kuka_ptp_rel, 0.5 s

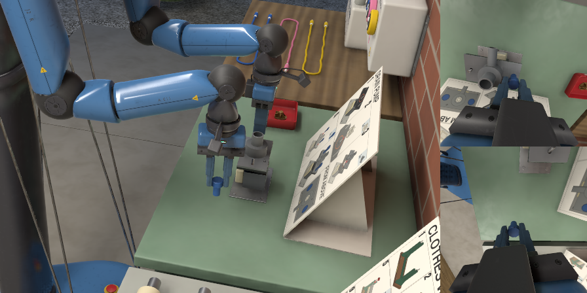R joints -17 6 99 0 -104 -90, 452 -105 972, 0 0 -100, 96 29 0, 24. L joints -10 10 94 0 -104 -165, 489 144 975, 0 0 -100, -8 100 0, 24. Torso joints 845. Base. Camera 684 -1128 1717, -19 82 -53, 96 27 8

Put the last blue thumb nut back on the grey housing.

R: GRIP(0.2)
L: PTP_REL {A1 -0.08, A2 0.00, A3 0.03, A4 -0.04, A5 0.14, A6 -1.72}
L: GRIP(40.3)
